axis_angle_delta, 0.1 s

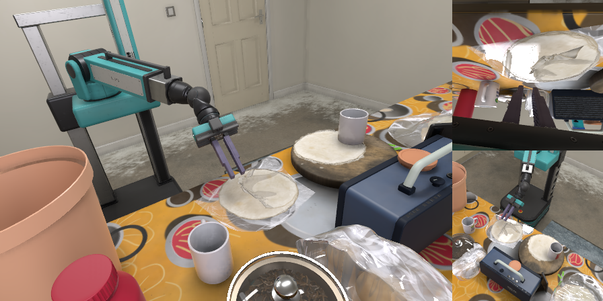R 785 243 829, 82 -4 -58, 11 99 9, 20. Camera 1330 -21 1246, -79 35 -50, 47 87 -12

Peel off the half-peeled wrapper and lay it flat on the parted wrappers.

position: -0.4 -0.8 -0.5; rotation: 0.84 -0.01 -0.54 8.9; gripper: 1.7
